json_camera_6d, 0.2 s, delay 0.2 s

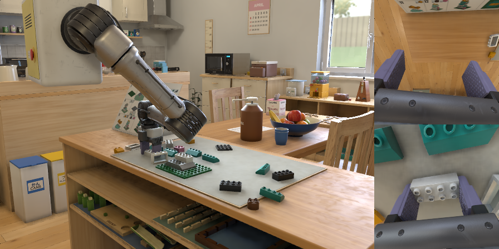R -144 111 1411, 1 98 20, 68 14 -72, 63. L -346 -279 1788, 1 98 20, 50 17 -85, 94. Base. Camera 413, -1 -98 -20
{"right": {"position": [-0.144, 0.111, 1.411], "rotation": [0.733, -0.142, 0.665, 0.680, 0.138, -0.720], "gripper": 0.063}, "left": {"position": [-0.346, -0.279, 1.788], "rotation": [0.865, -0.107, 0.490, 0.502, 0.168, -0.849], "gripper": 0.094}, "base": [0.000, 0.000, 0.000]}

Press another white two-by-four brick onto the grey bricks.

{"right": {"position": [-0.143, 0.097, 1.406], "rotation": [0.733, -0.142, 0.665, 0.680, 0.138, -0.720], "gripper": 0.050}, "left": {"position": [-0.346, -0.278, 1.788], "rotation": [0.865, -0.106, 0.490, 0.502, 0.168, -0.849], "gripper": 0.094}, "base": [0.000, 0.000, 0.000]}
